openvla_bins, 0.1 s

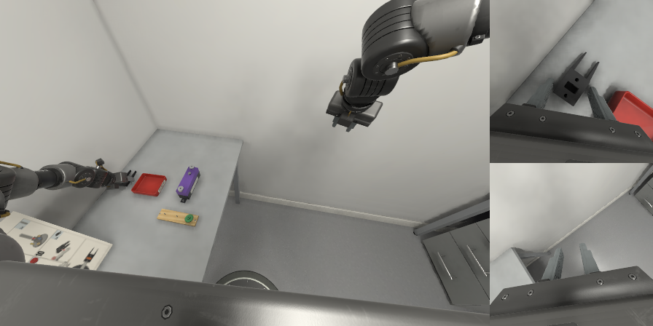R 310 -120 518, 29 24 93, 81 45 -37, 32. L -625 94 845, -13 18 97, 96 -20 17, 66. Base. Head 5 50. Camera 726, 0 -64 -77

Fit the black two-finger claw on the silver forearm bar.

128 128 128 128 128 128 74 128 128 128 128 128 128 154 128 128 128 128 128
